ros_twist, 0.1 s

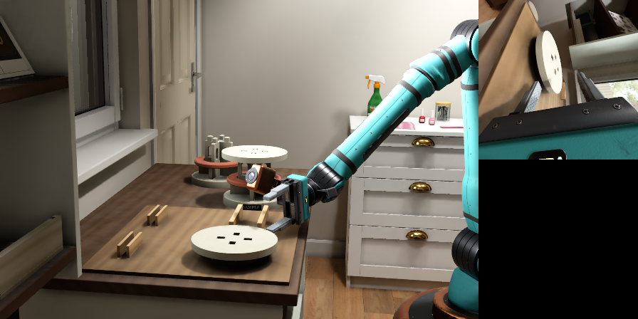R 501 529 82, 27 95 -15, 4 15 99, 71. Camera -46 1871 515, 42 -89 -21, -90 -43 1

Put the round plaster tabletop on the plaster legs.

twist: {linear: {x: 0.028, y: 0.095, z: -0.036}, angular: {x: -0.03, y: 0.01, z: 0.00}}
gripper: {position: 0.071}
